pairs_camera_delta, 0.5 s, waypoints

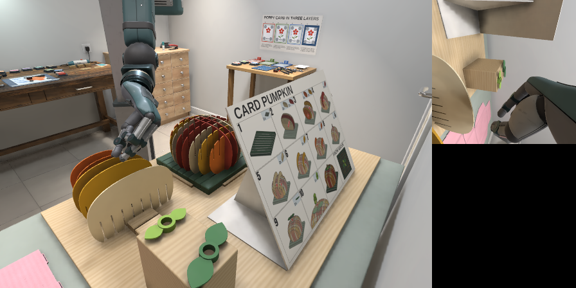R -173 16 444, -45 86 -25, 75 21 -63, 3, tips 16 34 124, 16 60 125, 7 43 74. Base. Camera 1246, 1 -88 -47

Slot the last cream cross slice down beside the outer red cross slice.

position x=+1 y=+0 z=+0 grip=-1 thumb thumb_x=+0 thumb_y=+0 thumb_z=+0 middle middle_x=+0 middle_y=+0 middle_z=+0 | base forward=+10 left=+0 turn_left=-0.3
